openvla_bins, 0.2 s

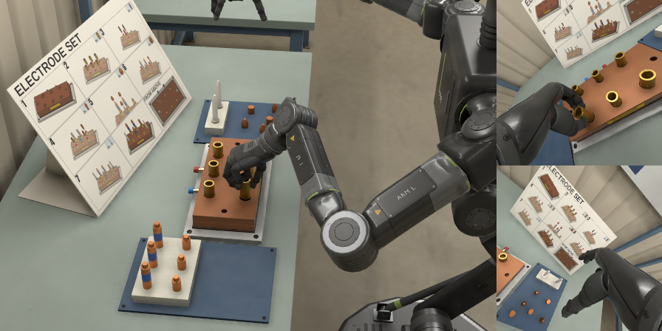R -21 -372 1870, 0 78 62, -99 -6 8, 96, tips 15 -12 123, 24 105 124, 6 106 125, -10 40 66, -22 39 59. L -6 39 1723, -2 77 64, 99 8 -7, 17, tips 15 -31 124, 23 -63 125, 6 -62 126, -10 -42 56, -22 -42 51. Base. Camera 1192, 0 -78 -62

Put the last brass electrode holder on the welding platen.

128 128 128 128 128 128 255 128 128 128 128 128 128 128 128 128 128 128 128 128 128 128 128 131 130 128 128 128 4 128 128 128 128 128 128 128 128 128 128 128 128 128 128 128 128 128 128
